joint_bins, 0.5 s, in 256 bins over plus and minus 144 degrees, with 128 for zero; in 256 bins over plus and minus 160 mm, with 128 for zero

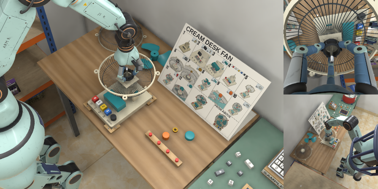R joints 18 25 108 4 40 -162, 436 -149 167, 1 0 -100, -78 63 0, 42, tips 0 -26 146, 27 16 147, -25 15 146. Torso joints 278. Base. Camera -75 -794 1168, 39 43 -81, 74 -67 0

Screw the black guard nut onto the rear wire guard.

128 129 128 128 127 128 48 129 127 129 127 127 128 128 129 128 128 128 128 128
